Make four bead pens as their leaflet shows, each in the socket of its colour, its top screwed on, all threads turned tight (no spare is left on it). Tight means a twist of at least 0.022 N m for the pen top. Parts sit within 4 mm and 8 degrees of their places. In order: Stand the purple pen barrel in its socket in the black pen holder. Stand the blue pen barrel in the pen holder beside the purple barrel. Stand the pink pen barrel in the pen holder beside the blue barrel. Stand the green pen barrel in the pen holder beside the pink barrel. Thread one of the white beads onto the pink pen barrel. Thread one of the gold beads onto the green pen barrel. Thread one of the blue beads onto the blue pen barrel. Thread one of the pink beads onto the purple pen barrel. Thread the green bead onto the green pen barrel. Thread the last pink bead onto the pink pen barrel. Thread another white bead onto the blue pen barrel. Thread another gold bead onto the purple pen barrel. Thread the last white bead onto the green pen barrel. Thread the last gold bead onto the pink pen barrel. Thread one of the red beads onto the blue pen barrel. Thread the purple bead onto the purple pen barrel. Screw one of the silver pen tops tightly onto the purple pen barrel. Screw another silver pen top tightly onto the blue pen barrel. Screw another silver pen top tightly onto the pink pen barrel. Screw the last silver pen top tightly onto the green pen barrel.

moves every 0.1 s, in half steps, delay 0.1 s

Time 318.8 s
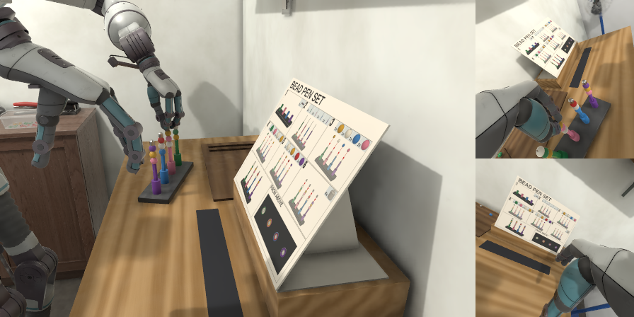C522 R446549373501600500600499499119t521486652i530630654m506630655e341475289 L446577511499600502424498565000t521453653i534433654m509432654e375482622

L502502502498556502500
L502502502498554502500e528462490
L502502502498552502500
L504502503500552502500
L504502501500552502500
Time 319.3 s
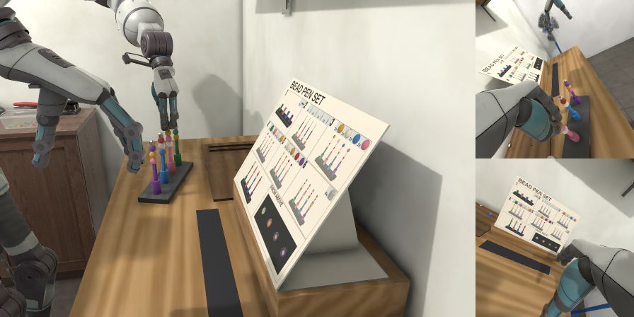C522 R446549373501600500600499499119t521486652i530630654m506630655e341475289 L446577511500600501463499593000t521453653i534433654m509432654e380475621

L502502500500554502500e523522485
L502502500500560502500
L500502500500572502500
L502502500500584502500
L504502499500588502500
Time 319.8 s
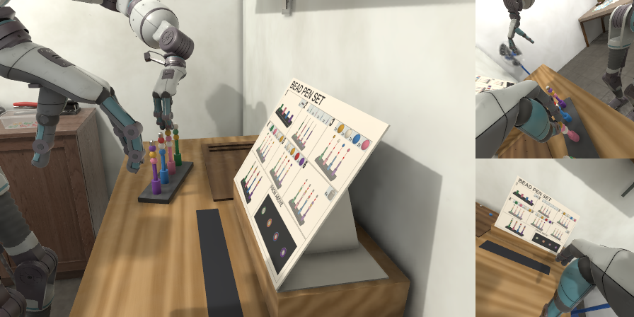C522 R446549373501600500600499499119t521486652i530630654m506630655e341475289 L447577512500600500522500597000t521453653i534432654m509432654e389480615

L505502497500590502500
L503502496502590502500e579510440
L500502498502592502500
L502502498504592503500e576500433
L502502498504590503500
